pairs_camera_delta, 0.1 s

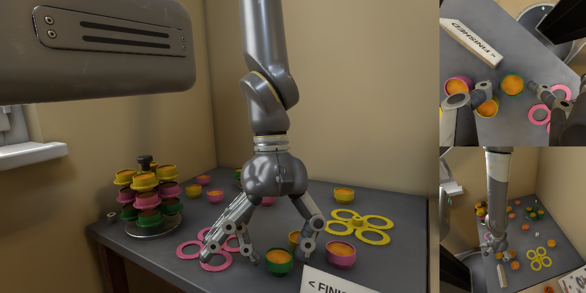R 102 184 457, 7 100 4, -100 7 6, 56, tips 0 -41 176, 30 124 157, 0 39 178, -30 125 157. Camera 324, -8 -97 -22

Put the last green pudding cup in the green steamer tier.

position x=+0 y=-1 z=+0 rotation rx=+0.1 ry=-0.1 rz=+0.0 grip=-2 thumb thumb_x=+0 thumb_y=+2 thumb_z=+0 index index_x=+0 index_y=+0 index_z=+0 middle middle_x=+0 middle_y=-2 middle_z=+0 ring ring_x=+0 ring_y=+0 ring_z=+1
